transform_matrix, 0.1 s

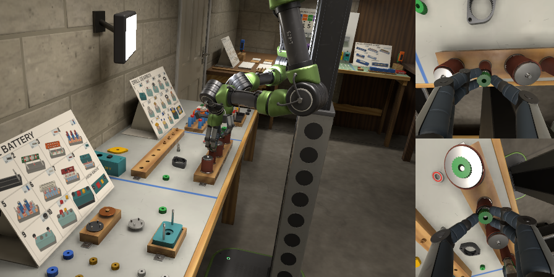R 244 -69 105, -1 1 -100, -96 29 1, 16, tips 0 -18 144, 12 16 146, -12 15 145. L 240 91 104, 1 2 -100, -12 -99 -2, 15, tips 0 17 144, 12 -14 145, -12 -15 145. Base. Camera -21 1394 648, 20 -91 -36, -97 -24 8
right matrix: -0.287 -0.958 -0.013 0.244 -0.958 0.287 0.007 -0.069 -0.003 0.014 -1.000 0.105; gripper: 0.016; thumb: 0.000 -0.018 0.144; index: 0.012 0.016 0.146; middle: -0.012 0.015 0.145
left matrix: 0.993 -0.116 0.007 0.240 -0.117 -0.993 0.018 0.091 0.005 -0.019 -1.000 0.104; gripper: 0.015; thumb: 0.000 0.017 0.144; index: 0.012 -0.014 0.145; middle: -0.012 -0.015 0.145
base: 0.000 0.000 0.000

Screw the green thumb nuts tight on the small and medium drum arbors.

right matrix: -0.822 -0.570 -0.003 0.243 -0.570 0.822 0.004 -0.070 0.001 0.005 -1.000 0.104; gripper: 0.001; thumb: 0.000 -0.009 0.141; index: 0.012 0.009 0.144; middle: -0.012 0.009 0.144
left matrix: 0.704 -0.710 0.000 0.239 -0.710 -0.704 0.001 0.090 0.000 -0.001 -1.000 0.105; gripper: 0.000; thumb: 0.000 0.007 0.140; index: 0.012 -0.007 0.143; middle: -0.012 -0.007 0.142
